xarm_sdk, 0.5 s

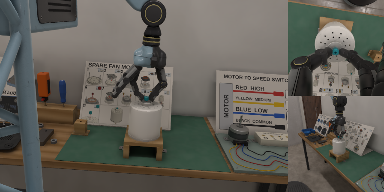R 563 -231 1007, -2 2 -100, -14 99 2, 14, tips 0 -21 176, 30 111 168, 0 17 178, -30 111 167. Base. Camera -286 -278 1285, 95 6 -32, 9 -99 6
arm.set_servo_cartesian([563.0, -231.3, 1007.4, 178.6, -0.9, -171.7])
arm.set_gripper_position(77)
arm.move_thumb(0.0, -20.5, 176.4)
arm.move_index(30.3, 111.4, 167.6)
arm.move_middle(0.0, 16.6, 178.2)
arm.move_ring(-30.3, 111.3, 167.1)
base.move(0.0, 0.0, 0.0)

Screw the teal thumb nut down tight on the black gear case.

arm.set_servo_cartesian([563.2, -231.7, 1007.0, 179.3, -1.3, -189.1])
arm.set_gripper_position(2)
arm.move_thumb(0.0, -17.1, 175.3)
arm.move_index(30.3, 111.9, 167.4)
arm.move_middle(0.0, 13.0, 177.1)
arm.move_ring(-30.3, 111.2, 167.2)
